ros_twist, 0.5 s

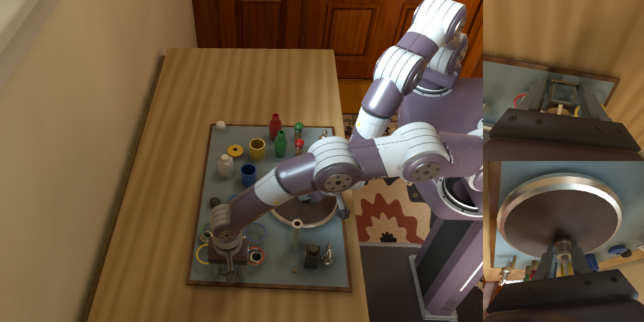R 389 15 852, 39 -40 -83, 71 70 -1, 29. L 593 262 838, 1 0 -100, 100 -2 1, 63. Base. Camera 506 795 1873, 5 -66 -75, -100 -5 -3

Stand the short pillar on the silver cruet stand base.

right_twist: {linear: {x: 0.001, y: -0.001, z: -0.004}, angular: {x: 0.00, y: 0.00, z: 0.00}}
right_gripper: {position: 0.042}
left_twist: {linear: {x: 0.000, y: -0.002, z: -0.001}, angular: {x: 0.01, y: 0.02, z: 0.00}}
left_gripper: {position: 0.033}
cmd_vel: {linear: {x: 0.000, y: 0.000}, angular: {z: 0.000}}
